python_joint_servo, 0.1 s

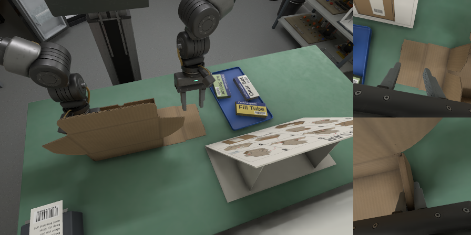R joints 97 12 -120 100 -60 -22 -4, 579 -112 28, 41 -1 -91, 0 -100 1, 9. L joints 105 34 -119 117 -62 -19 -11, 544 243 88, 37 0 -93, 0 -100 0, 50. Torso joints 742. Base. Camera 872 77 629, -47 16 -87, 25 97 4
right.servo_j([1.690, 0.206, -2.096, 1.738, -1.042, -0.385, -0.066])
right.gripper.move(0.009)
left.servo_j([1.834, 0.601, -2.074, 2.034, -1.086, -0.334, -0.195])
left.gripper.move(0.050)
torso.move(0.742)
base.move(0.000, 0.000, 0.000)

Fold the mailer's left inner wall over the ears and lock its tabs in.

right.servo_j([1.674, 0.203, -2.105, 1.726, -1.032, -0.396, -0.075])
right.gripper.move(0.006)
left.servo_j([1.797, 0.699, -2.090, 1.982, -1.035, -0.330, -0.354])
